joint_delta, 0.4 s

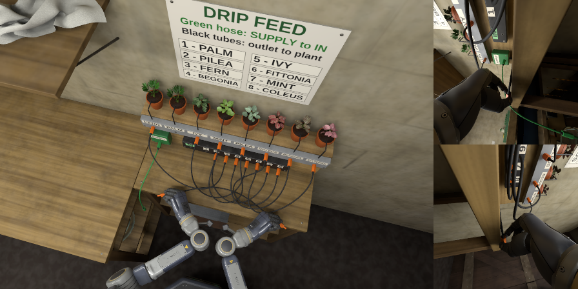R joints 5 19 -38 76 -72 -81 41, 552 -250 790, 15 -86 -50, 88 -12 47, 1, tips 14 35 124, 16 58 126, 7 44 70, -10 40 62, -21 39 56. L joints 7 27 -56 72 -62 -94 45, 551 208 791, 15 86 -49, -87 -12 -47, 0, tips 15 -36 124, 16 -59 126, 6 -44 71, -10 -40 63, -21 -39 57. Torso joints 497. Base. Camera 345 -47 1985, 36 9 -93, 25 -97 1

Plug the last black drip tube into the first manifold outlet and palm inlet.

R504486500540496493472499t502516494i503482493m500500495r500501495l500501497 L512487496541489491472499t502483494i503517494m500500496r500500496l500500497 B500500500
